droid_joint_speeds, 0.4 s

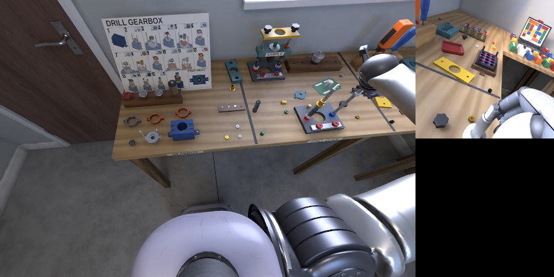R joints 140 77 26 79 59 68 -59, 476 -599 164, 40 -10 -91, -25 -97 -1, 11, tips 13 22 105, 12 56 105, 6 36 57, -8 35 51. Torso joints 813. Base. Head -6 63. Camera 113 -9 616, 45 -4 -89, -10 -99 0

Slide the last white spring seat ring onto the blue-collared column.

[-0.71, -0.26, -0.06, -0.19, 0.05, -0.54, 0.51, 1.00, 0.000, 0.000, 0.000, 0.000, 0.000, 0.000, 0.000, 0.000, 0.000, 0.000, 0.000, 0.000, 0.000, 0.000, 0.000, 0.000, 0.00, 0.00]
